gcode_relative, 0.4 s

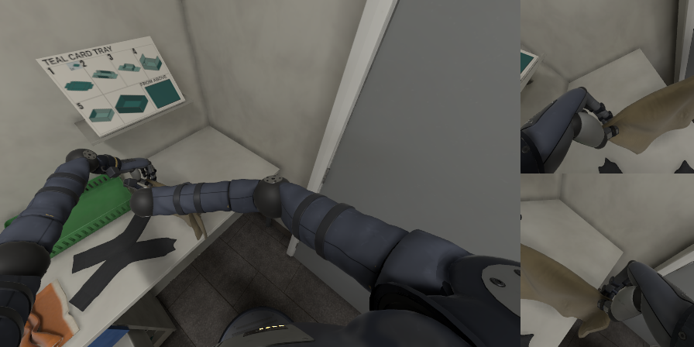R 543 142 649, 12 8 -99, 72 -70 3, 3, tips 16 33 124, 22 50 126, 4 50 124, -13 48 122, -27 49 110. L 680 283 651, -7 -13 -99, -72 69 -4, 4, tips 19 -31 124, 22 -51 126, 7 -49 126, -13 -47 122, -28 -49 109. Base. Head -14 49. Camera 126 -17 1224, 64 -16 -75, -25 -97 0

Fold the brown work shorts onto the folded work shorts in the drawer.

T1 G91 G1 X4.8 Y0.3 Z-0.8 A0.0 B0.2 C0.0 S0.0
T2 G91 G1 X5.8 Y0.3 Z-1.6 A0.0 B0.2 C0.0 S0.2
M100 (base) -69.2 0.0 0.0
